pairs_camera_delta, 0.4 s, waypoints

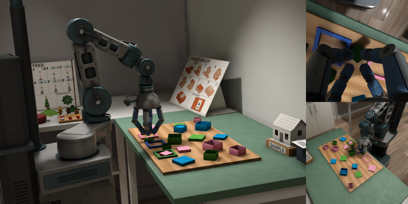R -17 115 1723, 6 98 21, 13 -22 97, 23, tips 0 -21 157, 22 0 157, 0 21 158, -21 0 158. Base. Camera 535, -6 -98 -21

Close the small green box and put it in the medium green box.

position x=+1 y=+21 z=+5 rotation rx=-0.3 ry=-0.2 rz=+0.2 grip=+1 thumb thumb_x=+0 thumb_y=+0 thumb_z=+0 index index_x=+0 index_y=+0 index_z=+0 middle middle_x=+0 middle_y=+0 middle_z=+0 ring ring_x=+0 ring_y=+0 ring_z=+0 | base forward=+0 left=+0 turn_left=+0.0
